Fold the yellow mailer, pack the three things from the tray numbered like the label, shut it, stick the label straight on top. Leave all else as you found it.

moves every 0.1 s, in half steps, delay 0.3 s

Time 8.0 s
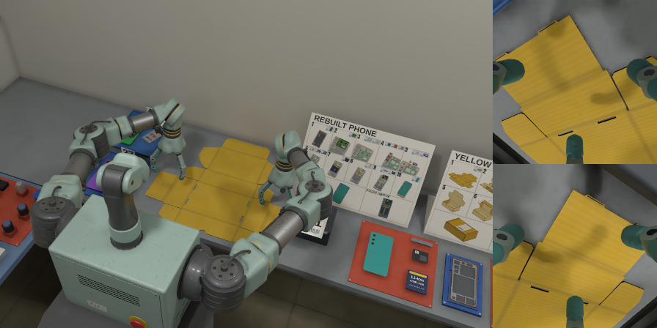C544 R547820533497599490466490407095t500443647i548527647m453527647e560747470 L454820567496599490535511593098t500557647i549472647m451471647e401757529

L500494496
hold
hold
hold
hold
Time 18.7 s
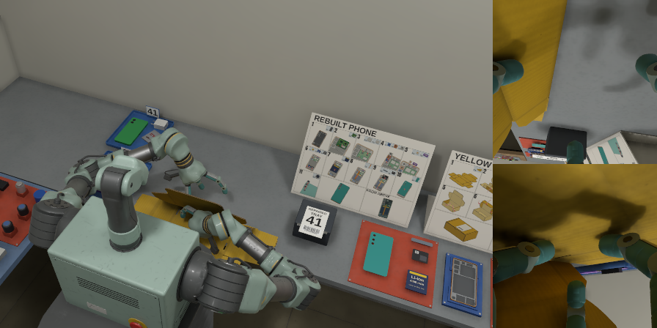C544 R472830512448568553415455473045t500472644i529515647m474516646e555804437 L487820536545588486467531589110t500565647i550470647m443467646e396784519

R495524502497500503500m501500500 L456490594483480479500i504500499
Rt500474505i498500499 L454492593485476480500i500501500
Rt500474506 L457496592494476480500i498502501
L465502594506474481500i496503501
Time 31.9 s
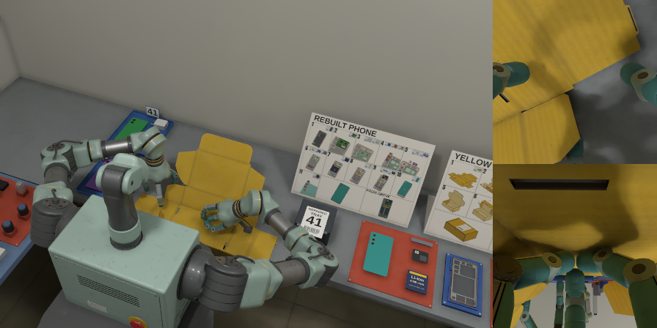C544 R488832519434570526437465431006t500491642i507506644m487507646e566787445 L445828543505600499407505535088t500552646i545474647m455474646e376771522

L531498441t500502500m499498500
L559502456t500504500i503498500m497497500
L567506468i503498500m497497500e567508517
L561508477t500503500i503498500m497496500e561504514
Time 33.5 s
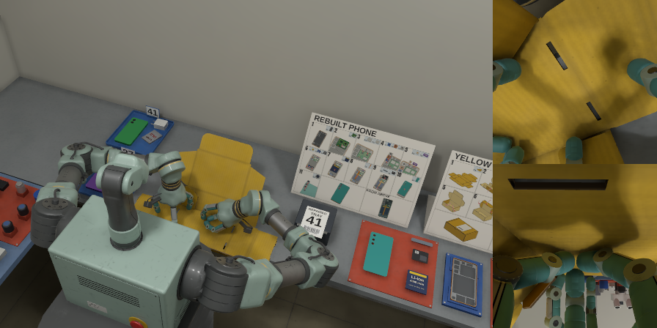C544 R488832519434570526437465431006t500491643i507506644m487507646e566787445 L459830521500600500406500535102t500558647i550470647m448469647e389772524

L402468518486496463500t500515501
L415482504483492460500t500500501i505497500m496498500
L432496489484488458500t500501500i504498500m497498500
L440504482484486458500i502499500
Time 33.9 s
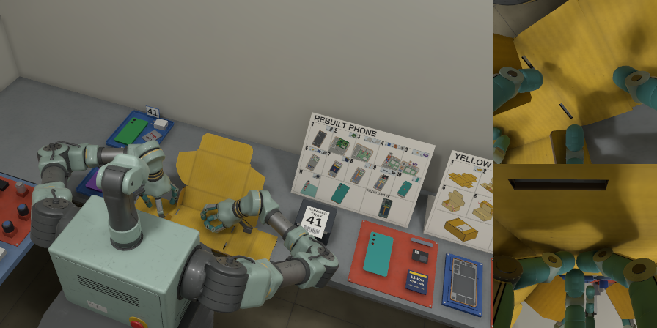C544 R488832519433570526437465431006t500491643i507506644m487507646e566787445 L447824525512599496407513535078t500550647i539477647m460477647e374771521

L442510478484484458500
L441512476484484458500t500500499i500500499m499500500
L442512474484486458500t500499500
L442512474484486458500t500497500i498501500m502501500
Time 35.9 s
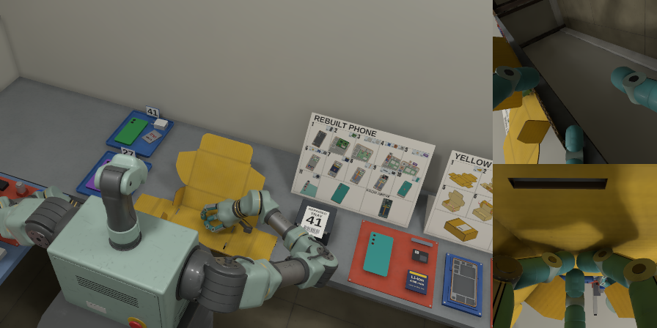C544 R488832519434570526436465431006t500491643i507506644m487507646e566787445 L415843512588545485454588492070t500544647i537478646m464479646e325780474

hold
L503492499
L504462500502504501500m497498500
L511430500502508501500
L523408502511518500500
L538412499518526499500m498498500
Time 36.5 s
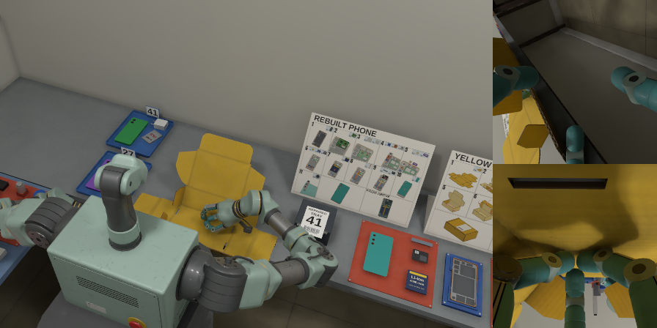C544 R488832519434570526436465431006t500491643i507506644m487507646e566787445 L416843512588545485454588492070t500544647i538478646m463479647e326781474

L549426502528532497500
L555444505531532494500
L559456511532532492500m500499500
L563464517529530489500
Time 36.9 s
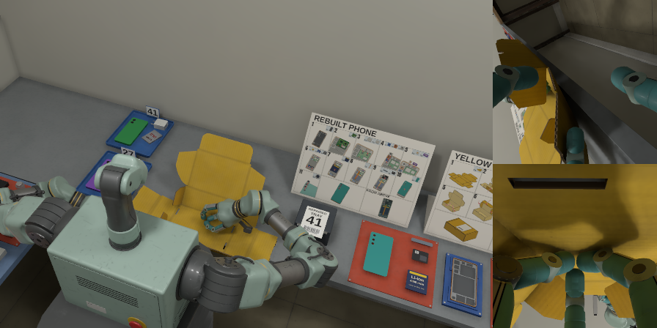C544 R488832519434570526436465431006t500491643i507506644m487507646e566787445 L419831512587546480453588500072t500544647i538478646m461478647e324774477

L570466529525526489500m501499500
L577468543517520490500
L583468550504510495500
L585468549490498498500m499498501
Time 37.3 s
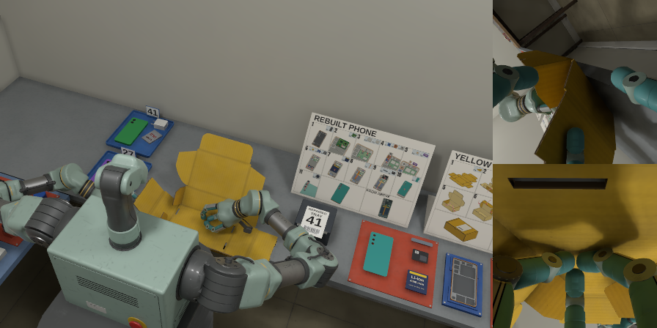C544 R488832519434570526436465431006t500491643i507506644m487507646e566787445 L429823513584547473459588524072t500544647i538478646m461478646e329777483

L578470537475490502500
L569474522468484503500
L565480503472488503500
L567490486486492502500
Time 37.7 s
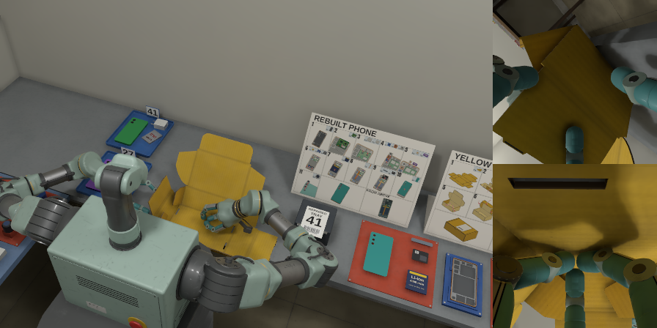C544 R488832519434570526436465431006t500491643i507506644m487507646e566787445 L442817521584544468465588531071t500544647i538478646m463478646e341784493

L570498476499498508500
L560500479505498513500m498499500
L516494494504500511500
L469486510t500499500i499500500m501500500
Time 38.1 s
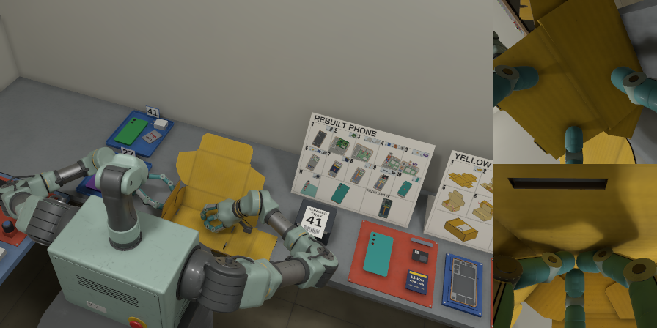C544 R488832519434570526436465431006t500491643i507506644m487507646e566787445 L452814524585541467462591515071t500544647i538478646m462477647e349787498

L444478519506500511500t500496499i495503499m506503499
L442470518510500526500t500492498i490505498m510506498
L453464516516500538500t500490498i487507497m513508497
R496512489496500498500 L459464514515500544500t500501501i501499501m499500501
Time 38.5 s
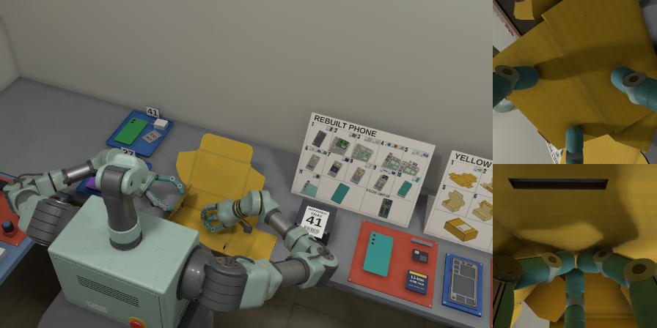C544 R488832519434570526437465431006t500491643i507506644m487507646e566787445 L458814522583546469457589516071t500543647i538478646m462477647e351787500

R496494489489510495500t500492504i506502503m499500501 L466460513517500545500t500504502m494496502
R496470489482522492500t500490504i508503503m497502501 L470456508517500545500t500502501i505497502m494497502
R502452486474532489500t500490503i509503502m496502500 L478452505517502545500m498499501
R516438483474536489500t500492502m496502500 L486450502517500545500t500497500i498501500m502501500
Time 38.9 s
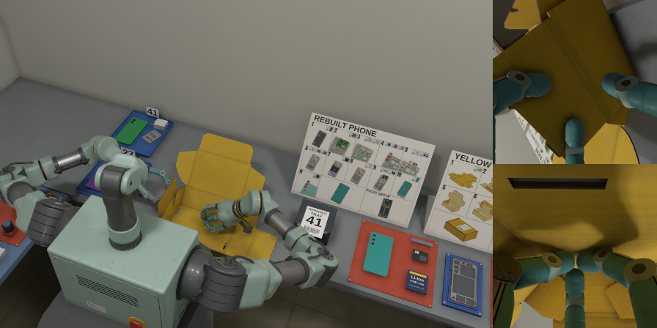C544 R488832519434570526436465431006t500491643i507506644m487507646e566787445 L449809525574562473442579522051t500535645i528484645m472484645e346776503

R534440469474536489500i504502500m496502500 L498450499517502545500t500497500i495503499m506503499
R549444458474536489500t500496500i504502500m496502500 L511454494518504543500t500492498i489507497m511506497
R561450451474536489500i503502500m497502500 L535460485519514535500t500487497i484510495m516509495
R565454448475536487500t500496500i504502500m497502500 L561468477520526524500t500492498i490506497m510505497
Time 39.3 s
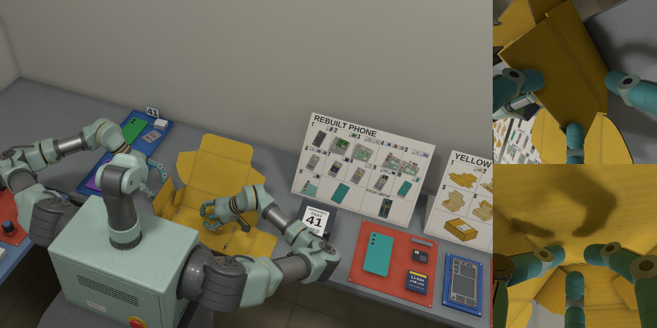C544 R489827517442577526425462446022t500481646i516509647m484509646e567782447 L444803527555581479424559529059t500537646i533481646m467481647e348766510

R566456446475536487500 L582476469520536518500t500505502i507496503m493496503
R562456444475534487500t500497500i503502500m497502500 L593482463519540515500t500507503i510494504m490494504
R557462440474534489500t500498500 L596484462519540515500t500505502i508495503
R549468434474534489500t500497500i503502500m496502500 L593488463520542513500
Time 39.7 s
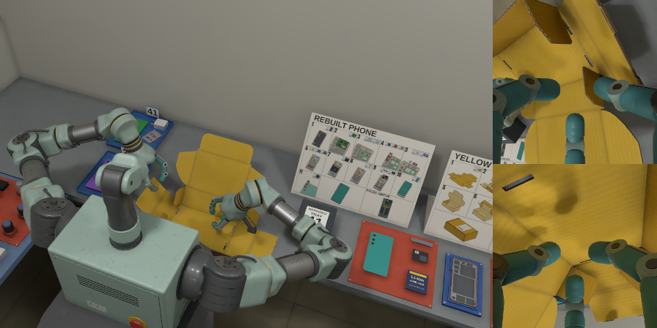C544 R498818510453584526413461469030t500476646i520511647m480511646e574775443 L448796526535593486416538539030t500526644i519489643m481489643e360757519

R539480428474536489500 L573500469518542508500
R529488421474536489500t500496500i503502500m497502500 L549516478514542502500t500499500i499500500m501500500
R519496414474536489500e516478479 L528528486512542499500m501500500
R510498410474534489500t500496500i503502500m497502500 L519532491511544496500
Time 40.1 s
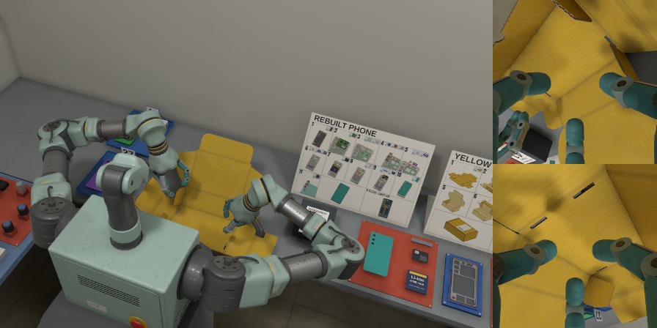C544 R508812500464591521407464493038t500473646i523513647m477513646e579767439 L463794520524597490425525561049t500533647i528484646m472484647e380752527

R509502407475534487500 L517534490509544495500
R507502411477532488500i502501500 L519534491509544495500t500499500i499501500m501501500
R506502437484524491500 L520534489509544495500
R502500466491512496500 L519534491511544496500
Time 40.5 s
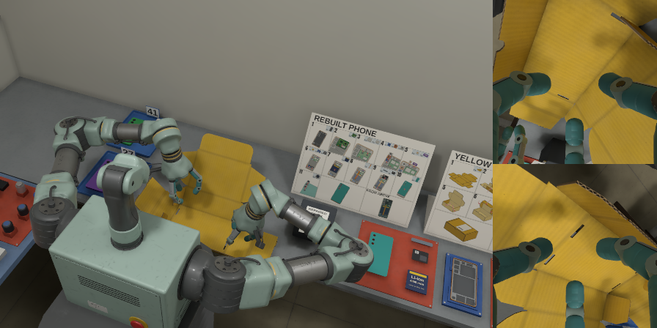C544 R513811486474595515406471517045t500469646i526515647m474515647e583763434 L470798518521597492443518580048t500532647i528484646m472484647e389751529

L515534491510544498500
L514540493510540498500
L511562494506530496500
L510588493503516497500
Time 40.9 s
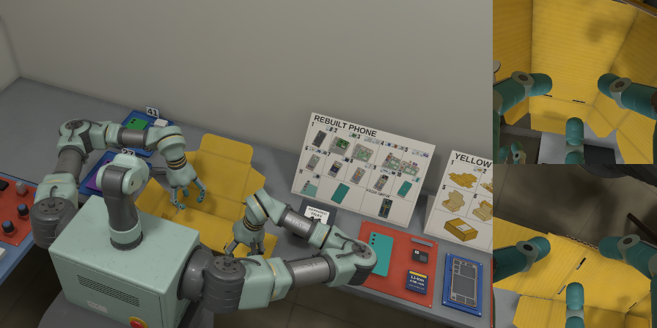C544 R514812474481598508408479534049t500467646i528516647m472516647e584762432 L474804516521597492466515593046t500531647i527485646m473484647e392754529

L507604494
L502604496
L501584498
L499562497
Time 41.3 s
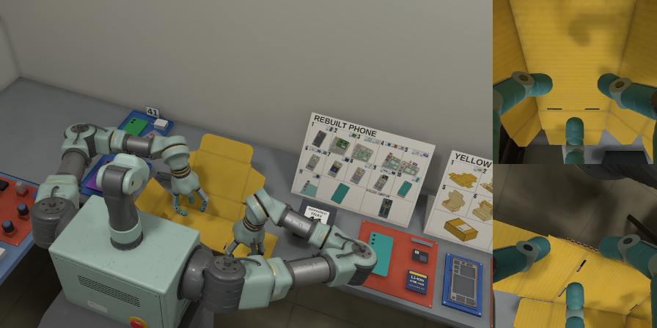C544 R514812474481598507408479534049t500467646i528516647m472516647e584763432 L476814515521597492485512598046t500531647i527485646m473484647e394758528

L501540498
L502528496
L499518497
L500518496
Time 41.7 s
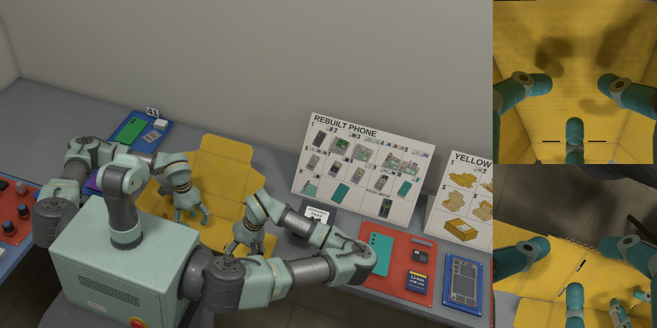C544 R514812474481598507408479534049t500467646i528516647m472516647e584763432 L477828515521597492485512598046t500531647i527485646m473485647e395768526

hold
Lt500502501
R500498500 Li501501502
Lt500499500i499502500m503502499
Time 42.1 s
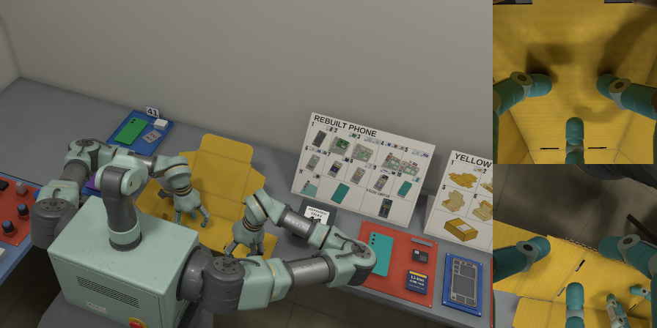C544 R514812474481598508408479534049t500467646i528516647m472516647e584762432 L477831515521597493485510598045t500530646i527484646m473485647e395769525

Lt500496499i495504499m507504498
R502514501t500498500i502501500m498501500 Lm507504498
R503544503499500497500
R506574505498500495500t500496500i504502500m496502500 Lt500498501m501501500
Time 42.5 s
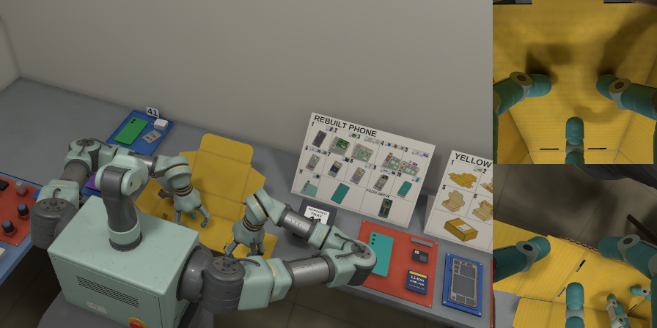C544 R514812474481598507408479534049t500467646i528516647m472516647e584763432 L477831515521598493485510598044t500530645i526484645m475485646e395769526

R506590505 Lt500500501i501501501m498499500
R512576523498500495500t500496500i504502500m497502500 Lt500501502i502500502m497498501
R518546548498500495500 Li503500502m496498501
R522514573499500493500t500497500i503502500m497502500 Lt500502502i504499502m497498501
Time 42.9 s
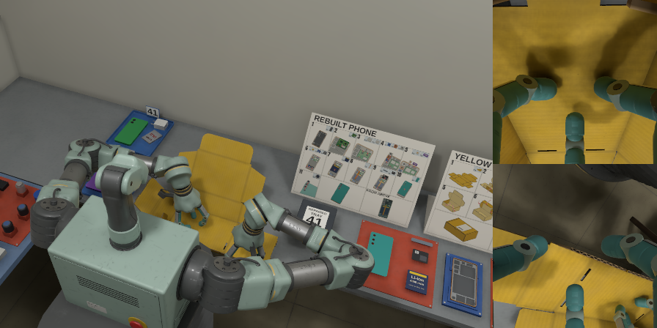C544 R515820475482598507408481534055t500464647i531518647m469518647e583766431 L477832516521598494485510598034t500527644i522486644m480489645e395769525

R523498585499500493500
R508494585499500493500t500497500i503502500m496502500 Lm498499500
R487496578497500492500 Li505498502
R460498570497500492500t500496500i502503500m497502500 Lt500502502m499499501
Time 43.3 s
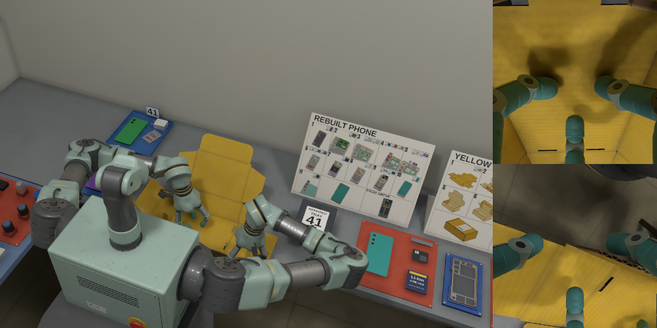C544 R518828483485599505407484534063t500460647i534520647m466520647e581770434 L477831516521598494485509598037t500528645i521487645m476486646e395769525

R441502559498500490500i501504500
R429506545498500490500t500496500i503505500m497502500
R425510530498500490500t500498500e436502579
R459506514498502490500t500498500i503506499m498501500
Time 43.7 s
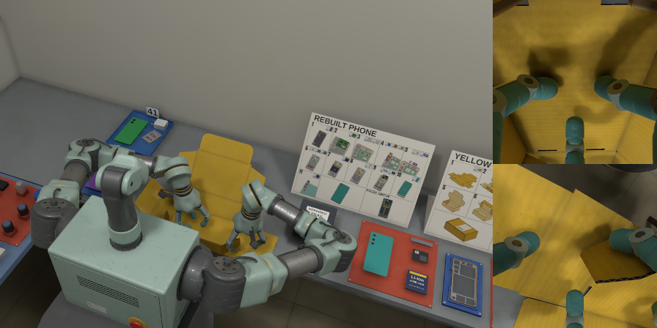C544 R516828496489599503407489534070t500457647i538520647m463522647e575769445 L477831516521598494484509598039t500528645i522487645m474485646e395769525

R520496496497502492500
R579488480499502493500 Lt500503502
R611484467498500495500 Lm499500500
R616488466498500495500t500499500i501500500m499501500
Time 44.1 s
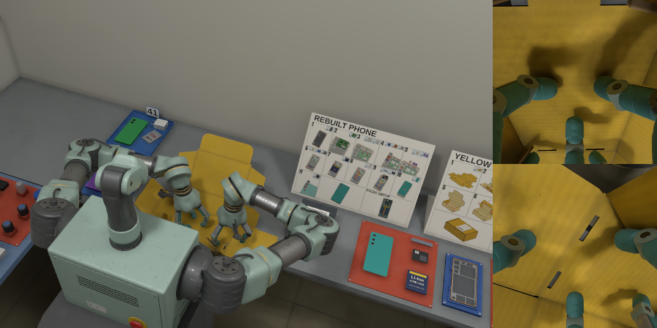C544 R506829501495600502406495534077t500454646i540524646m460523647e566769458 L477831516521597494485509598039t500527645i521486645m474485647e395769525

R611492473498500495500i500498501
R597496504498500495500m499501500
R579500544 Lt500503501
R563504585t500499500m499500500
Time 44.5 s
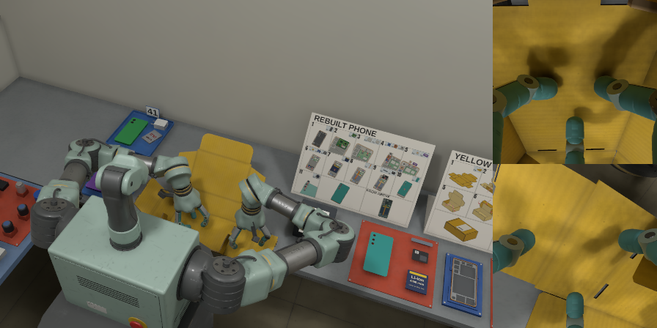C544 R523827497498600500406498535079t500453646i542526646m460523647e574764450 L477831516521598494484509598039t500528645i522487645m474485647e395769525

R552506609
R530504599502500501500t500499500m499500500
R501502566502500505500
R473502532505500509500t500499500i501500500m499501500 L499514493
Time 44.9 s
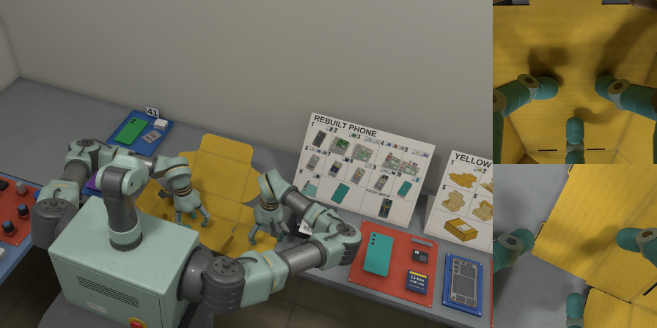C544 R537828504500600500406500535079t500452646i542524647m459524647e577761446 L477831516521598494485509598040t500528645i522487645m474485647e395769525

R459502513504500511500m499501500
R457498489t500497500i503502500m497502500
R462494459502500501500
R466490428500500496500t500496500i504502500m496502500
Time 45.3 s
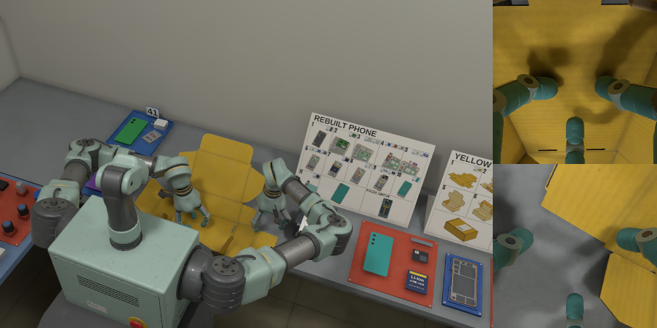C544 R538828515498600500406498535080t500452646i542524647m459524647e572762453 L477831516521598494485510598040t500528645i522487645m474485647e395769526

R471490413499500493500
R468490415497500492500t500496500i503502500m496502500
R460492427496500494500m498502500
R446496454t500496500i503502500m498503500
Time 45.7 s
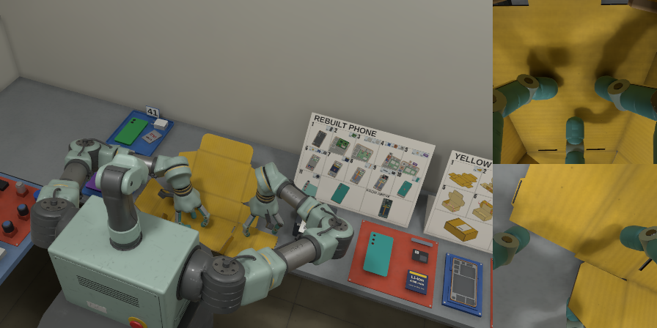C544 R531828509496600502406496535088t500448646i545526647m454526646e573763452 L477831516521597494485510598040t500528645i522487645m474485647e395769525

R431500489m499503500
R426504513t500496500i504502500m497504500
R433508523m497505500
R445510521t500496500i505503500m495506500
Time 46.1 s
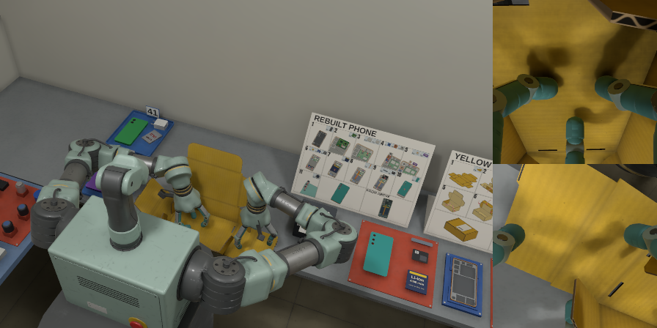C544 R524827498500600500406500535097t500444646i548528647m450527646e575763449 L477831516521598494485510598040t500528645i522487645m474485647e395769525

R451512517t500497500m496506500
R452512518t500495500i506505499m495507499
R453512516m495506499
R461510513i505505499
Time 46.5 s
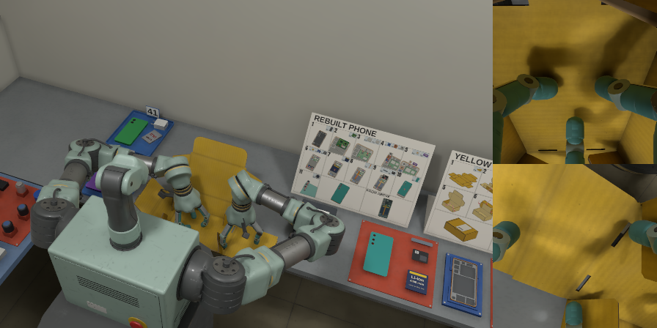C544 R514828501500600500406500535104t500440647i552529647m447529647e569766456 L477831516521598494485510598040t500528645i522487645m474485647e395769525

R477506507501500498500i504504499
R506494496500500500500t500501500m498501500
R540478485503500503500m499500500
R571464475503500512500i501501500m500499500
